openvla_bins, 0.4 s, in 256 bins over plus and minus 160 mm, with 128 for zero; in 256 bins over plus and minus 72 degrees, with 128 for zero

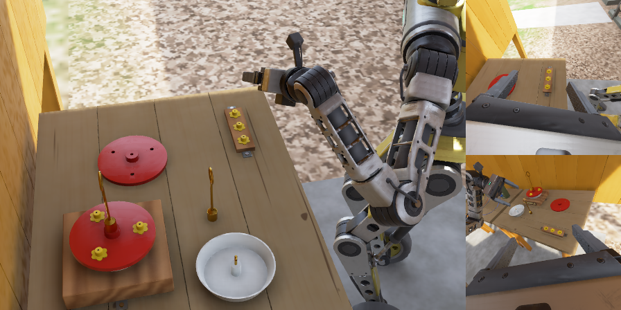R 209 -448 1437, -60 79 -15, -72 -45 53, 110. L 80 -162 1226, -34 -18 92, 93 9 36, 98. Base. Camera 1022, 0 -72 -69

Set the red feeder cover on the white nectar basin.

128 128 128 128 128 128 255 73 148 160 132 115 107 202 128 128 128
